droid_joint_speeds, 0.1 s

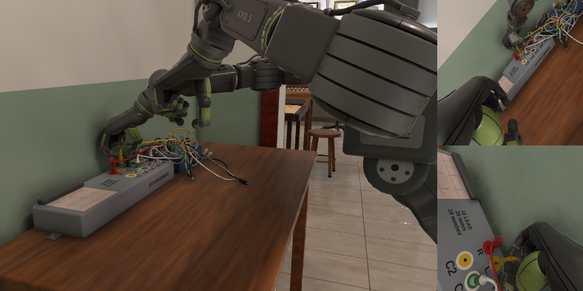R joints 86 -12 -93 42 64 -50 24, 640 152 80, 17 -10 -98, 79 61 8, 2, tips 18 33 107, 19 55 110, 6 46 62, -10 43 56, -22 42 51. L joints 79 93 -56 136 89 -73 30, 351 312 209, 0 0 -100, -96 27 0, 13, tips 18 -27 107, 18 -67 108, 6 -44 74, -10 -40 66, -21 -39 60. Torso joints 334. Base. Camera 33 881 333, 40 -89 -23, -91 -41 1

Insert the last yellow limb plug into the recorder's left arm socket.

[-0.05, -0.01, -0.02, 0.00, -0.05, 0.04, 0.04, 1.00, 0.000, 0.000, 0.000, 0.000, 0.000, 0.000, 0.000, 0.000, 0.000, 0.000, 0.000, 0.000, 0.000, 0.000, 0.000, 0.00, 0.00, 0.00, 0.00, 0.00, 0.00, 0.00, 0.86, 0.000, 0.000, 0.000, 0.000, 0.000, 0.000, 0.000, 0.000, 0.000, 0.000, 0.000, 0.000, 0.000, 0.000, 0.000, 0.000, 0.000, 0.000, 0.00]
